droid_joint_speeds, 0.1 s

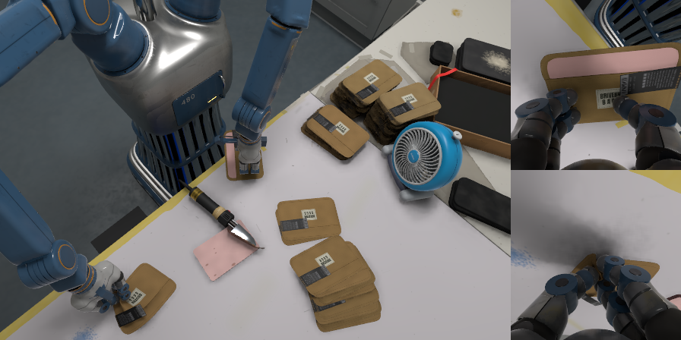R joints 56 52 18 85 -29 23 -131, 465 -494 789, 30 8 -95, -26 97 0, 0, tips 0 -8 116, 17 10 119, -17 8 120. L joints -13 65 7 106 -61 30 36, 406 -16 785, -1 1 -100, -76 64 1, 41, tips 0 32 116, 14 -31 117, -16 -31 117. Torso joints 200. Camera 705 -346 1626, -27 34 -90, 69 72 6

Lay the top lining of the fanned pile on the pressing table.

[0.00, 0.00, 0.00, 0.00, -0.01, 0.00, 0.01, 1.00, 0.000, 0.000, 0.000, 0.000, 0.000, 0.000, 0.000, 0.000, 0.000, 0.00, 0.00, 0.00, 0.00, 0.00, 0.00, 0.00, 0.64, 0.000, 0.000, 0.000, 0.000, 0.000, 0.000, 0.000, 0.000, 0.000, 0.000]
